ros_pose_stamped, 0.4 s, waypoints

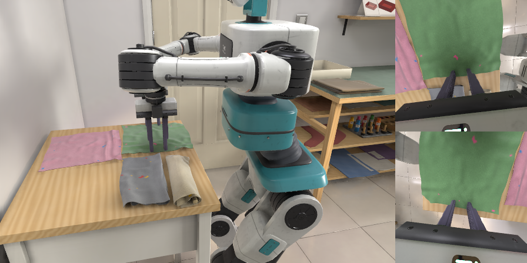R 387 -263 815, 0 0 -100, 99 14 0, 36. L 354 -42 816, 0 0 -100, -99 -14 0, 35. Base. Camera 292 841 1270, -7 -91 -41, -100 8 0
right_pose: {position: {x: 0.3871, y: -0.2630, z: 0.8154}, orientation: {x: 0.654, y: 0.756, z: -0.002, w: 0.000}}
right_gripper: {position: 0.0360}
left_pose: {position: {x: 0.3542, y: -0.0417, z: 0.8159}, orientation: {x: -0.756, y: 0.654, z: 0.001, w: 0.000}}
left_gripper: {position: 0.0355}
base: {forward: 0.0000, left: 0.0000, turn_left: 0.000}

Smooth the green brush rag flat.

right_pose: {position: {x: 0.3867, y: -0.2620, z: 0.8106}, orientation: {x: 0.654, y: 0.756, z: -0.001, w: 0.002}}
right_gripper: {position: 0.0330}
left_pose: {position: {x: 0.3542, y: -0.0417, z: 0.8106}, orientation: {x: -0.757, y: 0.654, z: -0.001, w: 0.001}}
left_gripper: {position: 0.0325}
base: {forward: 0.0001, left: 0.0000, turn_left: 0.000}
